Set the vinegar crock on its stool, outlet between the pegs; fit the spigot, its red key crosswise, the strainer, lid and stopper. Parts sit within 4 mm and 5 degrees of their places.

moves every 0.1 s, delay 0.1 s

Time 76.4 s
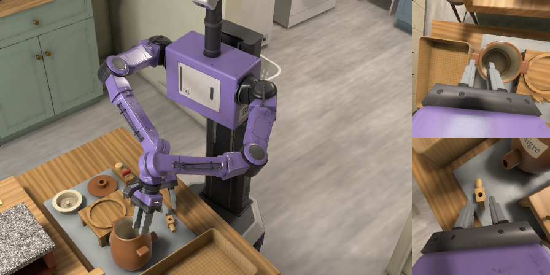C541 R474857559517585450406500467037e422777651 L456828513479588457438522575028e542802566

L498516492
L496522489
L495527487
L494528487
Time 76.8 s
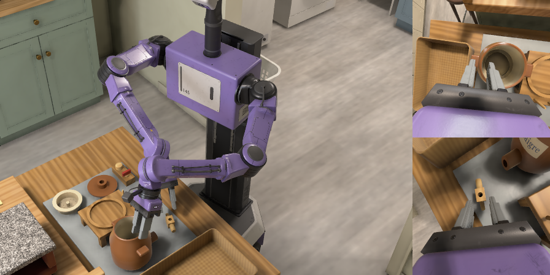C541 R474857559517585450406500467037e422777651 L455832511479588457438522575028e542803567

L494524489
L496518491
L497511495
Le496506502
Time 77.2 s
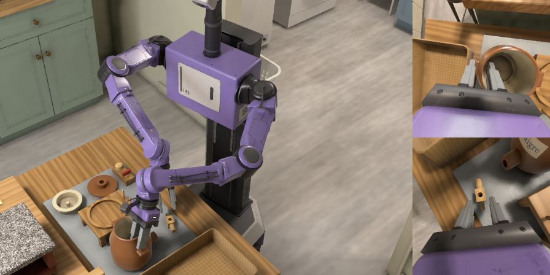C541 R474857559517585450406500467037e422777651 L453840507479588457438522575028e539806568

hold
hold
hold
L501500500499500500472
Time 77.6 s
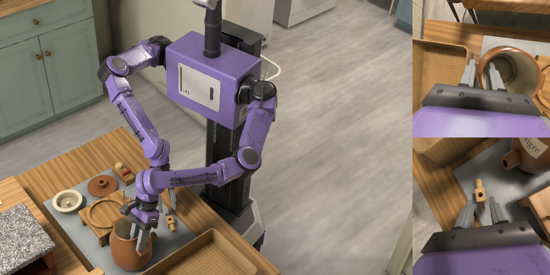C541 R474857559517585450406500467037e422777651 L453840507479588457438522575028e538807568

hold
hold
L499501501
hold
